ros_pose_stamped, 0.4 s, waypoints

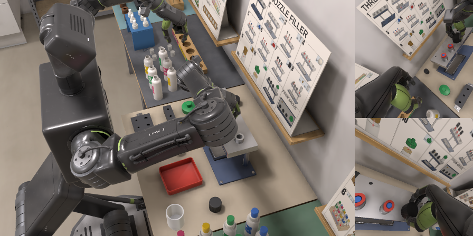R 456 -20 217, -1 -1 -100, 95 -31 0, 32, tips 14 20 124, 25 66 125, 6 68 125, -10 40 61, -21 40 55. L 392 304 317, 0 0 -100, -94 34 0, 21, tips 16 -22 124, 15 -72 126, 7 -43 74, -10 -41 66, -21 -39 59. Base. Camera 126 -814 1151, 15 66 -74, 96 -27 -5
right_pose: {position: {x: 0.4560, y: -0.0202, z: 0.2167}, orientation: {x: 0.810, y: 0.586, z: -0.007, w: 0.003}}
right_gripper: {position: 0.0321}
right_thumb: {thumb_x: 0.0139, thumb_y: 0.0200, thumb_z: 0.1243}
right_index: {index_x: 0.0249, index_y: 0.0665, index_z: 0.1249}
right_middle: {middle_x: 0.0058, middle_y: 0.0677, middle_z: 0.1247}
right_ring: {ring_x: -0.0097, ring_y: 0.0403, ring_z: 0.0608}
right_little: {little_x: -0.0209, little_y: 0.0402, little_z: 0.0552}
left_pose: {position: {x: 0.3921, y: 0.3043, z: 0.3165}, orientation: {x: 0.574, y: -0.819, z: -0.001, w: 0.001}}
left_gripper: {position: 0.0207}
left_thumb: {thumb_x: 0.0155, thumb_y: -0.0219, thumb_z: 0.1241}
left_index: {index_x: 0.0147, index_y: -0.0718, index_z: 0.1256}
left_middle: {middle_x: 0.0066, middle_y: -0.0435, middle_z: 0.0740}
left_ring: {ring_x: -0.0096, ring_y: -0.0406, ring_z: 0.0659}
left_little: {little_x: -0.0214, little_y: -0.0391, little_z: 0.0594}
base: {forward: 0.0000, left: 0.0000, turn_left: 0.000}

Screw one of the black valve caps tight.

right_pose: {position: {x: 0.4572, y: -0.0224, z: 0.2177}, orientation: {x: 0.984, y: 0.175, z: -0.008, w: 0.006}}
right_gripper: {position: 0.0171}
right_thumb: {thumb_x: 0.0199, thumb_y: 0.0559, thumb_z: 0.1123}
right_index: {index_x: 0.0218, index_y: 0.0494, index_z: 0.1193}
right_middle: {middle_x: 0.0054, middle_y: 0.0511, middle_z: 0.1180}
right_ring: {ring_x: -0.0097, ring_y: 0.0408, ring_z: 0.0573}
right_little: {little_x: -0.0210, little_y: 0.0406, little_z: 0.0521}
left_pose: {position: {x: 0.3924, y: 0.3036, z: 0.3164}, orientation: {x: 0.574, y: -0.819, z: -0.002, w: 0.001}}
left_thumb: {thumb_x: 0.0154, thumb_y: -0.0220, thumb_z: 0.1241}
left_index: {index_x: 0.0145, index_y: -0.0715, index_z: 0.1256}
left_middle: {middle_x: 0.0065, middle_y: -0.0437, middle_z: 0.0737}
left_ring: {ring_x: -0.0096, ring_y: -0.0407, ring_z: 0.0660}
left_little: {little_x: -0.0212, little_y: -0.0391, little_z: 0.0593}
base: {forward: 0.0001, left: 0.0000, turn_left: 0.000}
